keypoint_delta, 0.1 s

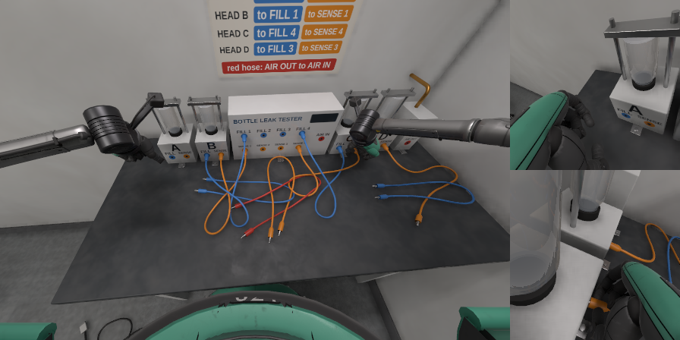R 375 478 478, -11 94 32, 99 9 8, 0, tips 12 36 104, 18 57 108, 7 45 62, -10 43 56, -22 42 51. L -292 373 354, 16 96 21, 81 -1 -58, 14, tips 17 -27 107, 17 -67 108, 6 -44 74, -10 -40 66, -21 -39 59. Base. Head 0 47. Camera 1351, 0 78 63, 100 0 0

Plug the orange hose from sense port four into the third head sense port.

R502499501498501498498501498t508521486i505478485m500500500r500500500l500500500 L500501501504499498496499503t500501500i500500500m500500500r500500500l500500500
